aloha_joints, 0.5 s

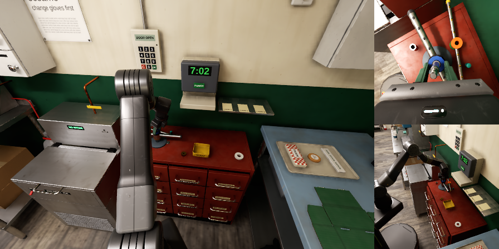R joints 25 58 61 21 51 114, 666 -276 105, 30 17 -94, 49 -87 0, 38. Torso joints 482. Base. Camera -93 -46 756, 68 -40 -62, -51 -86 0
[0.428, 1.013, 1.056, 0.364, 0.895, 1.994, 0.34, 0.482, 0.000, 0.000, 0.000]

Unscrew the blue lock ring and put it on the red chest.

[0.451, 1.082, 0.901, 0.383, 1.137, 1.558, 0.26, 0.482, 0.000, 0.000, 0.000]
